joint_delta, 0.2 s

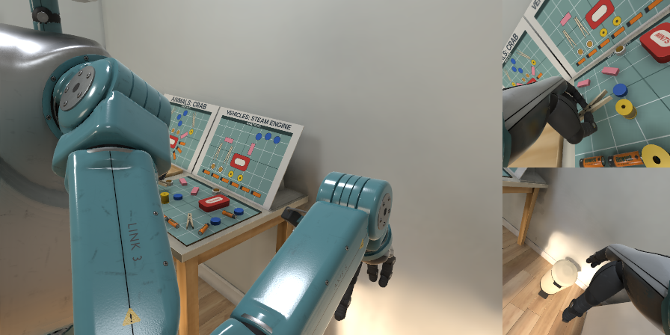R joints -28 47 43 132 57 -73 9, 351 -444 884, 0 0 -100, 100 0 0, 96, tips 15 -12 123, 21 106 124, 4 106 125. L joints 47 72 -70 125 21 -66 85, 435 340 790, 0 1 -100, -95 -30 0, 2, tips 18 -34 106, 18 -58 108, 6 -44 64. Torso joints 266. Base. Camera -80 -613 1242, 67 66 -34, 71 -70 4

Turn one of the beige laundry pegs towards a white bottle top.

R500500499500500500500500 L519543488457579688293498t501495498i501506497m500500500 B500500500
